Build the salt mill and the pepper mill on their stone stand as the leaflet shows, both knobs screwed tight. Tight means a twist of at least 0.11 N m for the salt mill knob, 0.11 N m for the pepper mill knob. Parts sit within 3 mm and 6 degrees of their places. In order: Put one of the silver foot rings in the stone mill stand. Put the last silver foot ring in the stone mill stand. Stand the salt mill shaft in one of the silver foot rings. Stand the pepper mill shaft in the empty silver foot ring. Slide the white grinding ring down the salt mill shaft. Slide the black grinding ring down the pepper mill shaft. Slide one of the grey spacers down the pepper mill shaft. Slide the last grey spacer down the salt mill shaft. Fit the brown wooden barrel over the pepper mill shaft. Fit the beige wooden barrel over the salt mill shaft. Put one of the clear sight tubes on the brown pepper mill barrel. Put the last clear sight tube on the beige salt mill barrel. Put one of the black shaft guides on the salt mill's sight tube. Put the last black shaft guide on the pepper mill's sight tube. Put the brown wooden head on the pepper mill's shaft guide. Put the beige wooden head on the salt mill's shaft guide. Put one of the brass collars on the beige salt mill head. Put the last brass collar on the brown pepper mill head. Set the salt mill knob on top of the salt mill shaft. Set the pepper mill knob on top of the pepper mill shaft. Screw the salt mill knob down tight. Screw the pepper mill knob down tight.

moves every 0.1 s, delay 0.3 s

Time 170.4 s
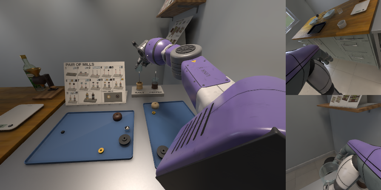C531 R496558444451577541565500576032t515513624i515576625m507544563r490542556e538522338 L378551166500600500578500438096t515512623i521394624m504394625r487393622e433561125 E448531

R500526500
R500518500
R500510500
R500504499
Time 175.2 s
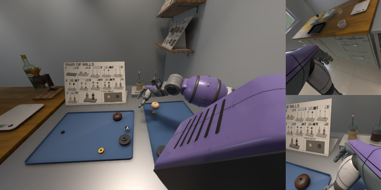C531 R497582364437577487480500598046t515505624i515588625m506544574r490540566e598550307 L378551166500600500578500438096t515512623i521394624m504394625r487393622e433561125 E448531

R493512452499484500500e507501489
R491515457499488500500
R488516465499492500500
R488517474499496500500
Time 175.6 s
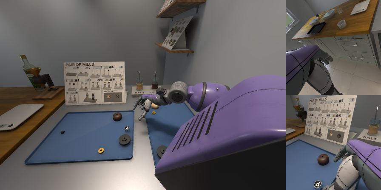C531 R495586343443577472456499590046t515505624i515588625m506544574r490540566e601551302 L378551166500600500578500438096t515512623i521394624m504394625r487393622e433561125 E448531

R489515483500498500500
R492512490
R495508495
R497504498
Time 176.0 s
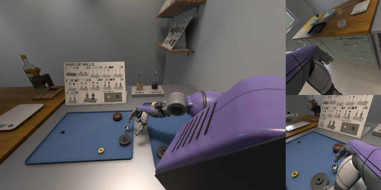C531 R490593331445577467449500586046t515505624i515588625m506544574r490540566e601552302 L378551166500600500578500438096t515512623i521394624m504394625r487393622e433561125 E448531

hold
hold
hold
R498503499t500502500i500498500
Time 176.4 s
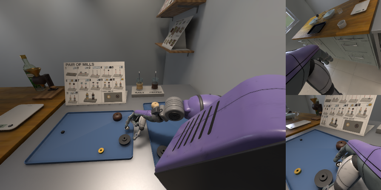C531 R489595330445577467449500586046t515505624i515588625m506544574r490540566e600552303 L378551166500600500578500438096t515512623i521394624m504394625r487393622e433561125 E448531

R495507498t500507500i500493500m501500498r500500499
R491512496t500502500i500498500m501500500r500500501
R489516494499500501500t500499500i500501500
R489516495t500497500r500500501
R491513496
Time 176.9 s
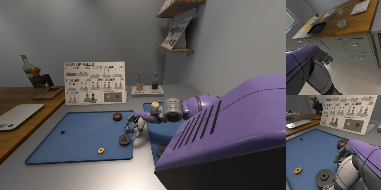C531 R487597329445577467449500586040t515509624i515584625m506544574r490540565e599553304 L378551166500600500578500438096t515512623i521394624m504394625r487393622e433561125 E448531

R494509496
R497505497e497499504
Re498497503
hold
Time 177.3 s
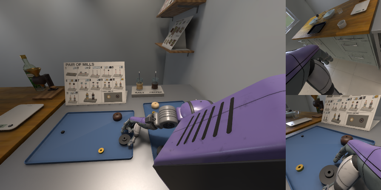C531 R483604327444576467449500586044t515506624i515587625m507544574r490540567e595555308 L378551166500600500578500438096t515512623i521394624m504394625r487393622e433561125 E448531

R500500500
hold
Rt500502500i500497500
Rt500508500i500492500
Rt500502500i500498500
Rt500507500i500494500m500500499r500500498
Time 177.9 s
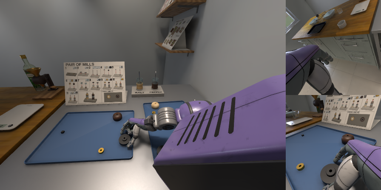C531 R482604326444576467449500586043t515507624i515586625m507544574r490540567e595554309 L378551166500600500578500438096t515512623i521394624m504394625r487393622e433561125 E448531

Rt500502500m499500500r500500499
Rt500503500i500495500
Rt500503500i500497500r500500501
Ri500495500
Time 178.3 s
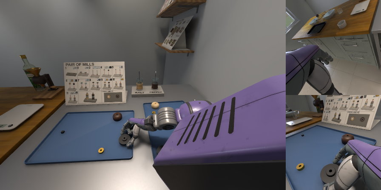C531 R482604326444576467449500586035t515512625i515580625m507544574r490540566e595554309 L378551166500600500578500438096t515512623i521394624m504394625r487393622e433561125 E448531

Rt501509499i501490499m501500497r500500498
Rt501514498i501486497r500500497
Rm500500497
Rt501516498i501485498m500500497r500500497
R500499500m500500497r500500497
R500495500i502485498m500500497
R500491500m500500497r500500497
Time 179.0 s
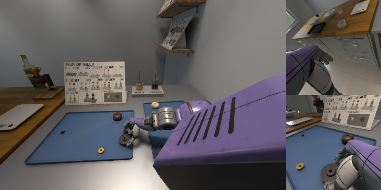C531 R482604326444576467449500586031t515514624i515576625m506544571r490540563e595554309 L378551166500600500578500438096t515512623i521394624m504394625r487393622e433561125 E448531

R500489500t501514498i502486497m500500497
R500488502t501513498i501487498m500500497r500501497
R502488509t501512498m500500497
R504488517t501515498i501486498r500501498
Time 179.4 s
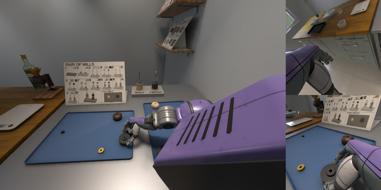C531 R482602326444576467449500586031t515515624i515576626m506544567r490540560e595554309 L378551166500600500578500438096t515512623i521394624m504394625r487393622e433561125 E448531

R506487528500502500500i502485498m500501498r500501499
R508484537500505500500r500501499
R511482542500507500500r500501499
R511481544500510500500t501514498i501486497r500501499
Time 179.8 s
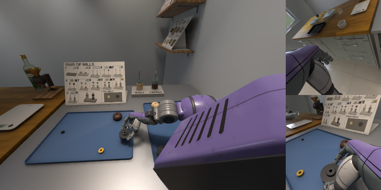C531 R483597331444576467449500586031t515514624i515576625m506544564r490541557e596551309 L378551166500600500578500438096t515512623i521394624m504394625r487393622e433561125 E448531

R512481547500513500500t501513499i501487498
R512482546500515500500i501488498
R512481546501516500500e494493508
R511481545501517499500e493491510
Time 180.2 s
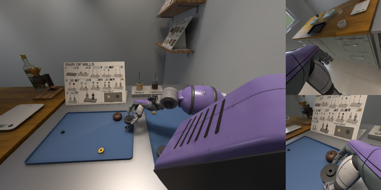C531 R488589350440576474460500592031t515514624i515576625m506545563r490543556e595550310 L378551166500600500578500438096t515512623i521394624m504394625r487393622e433561125 E448531

R511481546500517499500
R511481546500517500500
R511481546501518500500
R511482545501517500500
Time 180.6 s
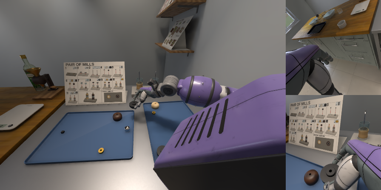C531 R493581370436576488483501598032t515514625i516576625m506545563r490543556e592547314 L378551166500600500578500438096t515512623i521394624m504394625r487393622e433561125 E448531

R511481545501517500500
R511481545500517500500
R510481546500517500500t501512498
R510481546501517499500
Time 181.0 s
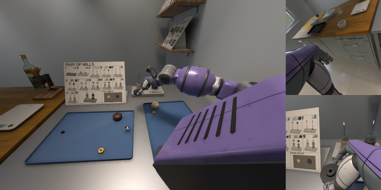C531 R497574388435576503505501600032t515514625i516576625m506545563r490543556e588544319 L378551166500600500578500438096t515512623i521394624m504394625r487393622e433561125 E448531

R510482545501517499500
R510481546501517500500t502514498i501487498
R510482546500514500500t502516498i501486497
R509483545500511499500
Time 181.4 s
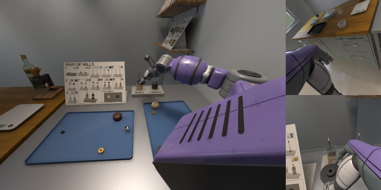C531 R502566408438576518529501596032t515514624i516576625m506545563r490543556e580536325 L378551166500600500578500438096t515512623i521394624m504394625r487393622e433561125 E448531

R507486541501508499500e465485513
R504489537501506499500i501486498
R499495529t501516498
R495498522501501500500
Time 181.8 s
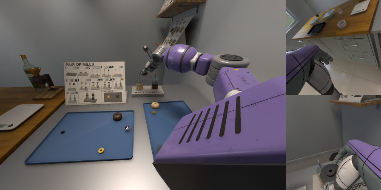C531 R506558429443576530548501588031t515514624i515576625m506545563r490543556e567526332 L378551166500600500578500438096t515512623i521394624m504394625r487393622e433561125 E448531

R494502513501501500500
R494504506
R496503502
hold
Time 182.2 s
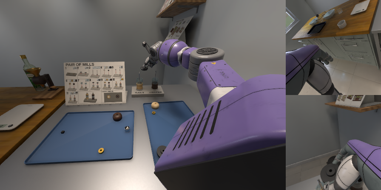C531 R506555443444576533552501585031t515515624i515577625m506545563r490543556e550523336 L378552166500600500578500438096t515512623i521394624m504394625r487393622e433561125 E448531

hold
R494500500t500514498
R489501500501500500500
R484502501
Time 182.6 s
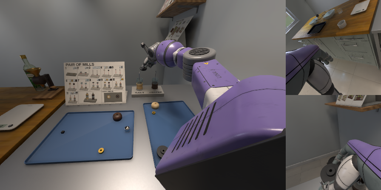C531 R505556444445576534553500585031t515515624i515577625m506545563r490543556e548523337 L378552166500600500578500438096t515512623i521394624m504394625r487393622e433561125 E448531

R484502501501500501500
R487502501
R493503500
R496504500
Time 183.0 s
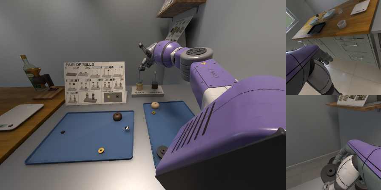C531 R499556444445576535553499585031t514515624i515577625m506545563r490543556e544523337 L378552166500600500578500438096t515512623i521394624m504394625r487393622e433561125 E448531

R499505500
R500506500
R500505500
R500503500
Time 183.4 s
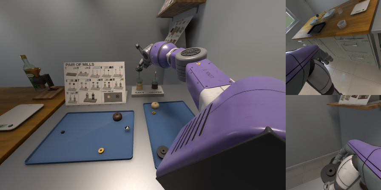C531 R496557444444575535553500585031t514515624i515577625m506545563r490543556e543523338 L378552166500600500578500438096t515512623i521394624m504394625r487393622e433561125 E448531

hold
hold
hold
R501505500
